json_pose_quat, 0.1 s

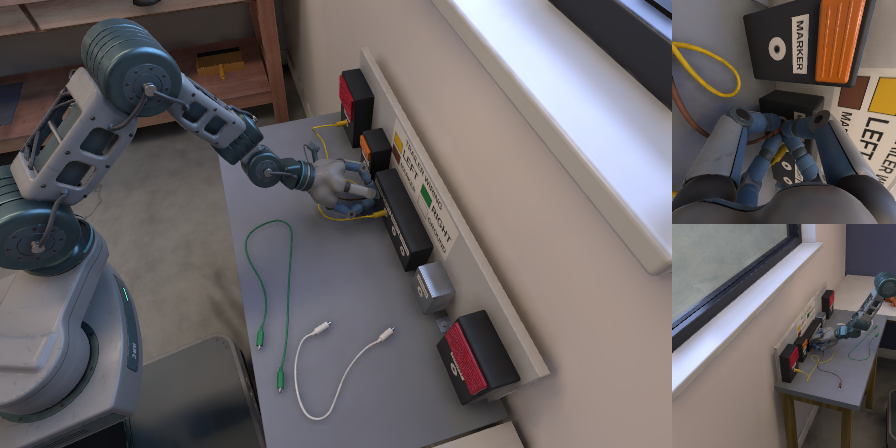R 702 141 858, 83 -22 -52, 17 -78 60, 12, tips 0 -19 156, 8 0 152, 0 11 153, -18 0 156. Base. Camera 410 -312 1556, 23 49 -84, 91 -41 0
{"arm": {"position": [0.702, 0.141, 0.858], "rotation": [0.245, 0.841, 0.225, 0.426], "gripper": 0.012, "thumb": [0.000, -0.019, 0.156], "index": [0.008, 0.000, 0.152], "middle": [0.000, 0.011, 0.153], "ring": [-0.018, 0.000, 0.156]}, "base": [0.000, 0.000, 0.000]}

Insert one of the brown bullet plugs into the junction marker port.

{"arm": {"position": [0.701, 0.141, 0.858], "rotation": [0.246, 0.841, 0.224, 0.426], "thumb": [0.000, -0.019, 0.155], "ring": [-0.017, 0.000, 0.155]}}
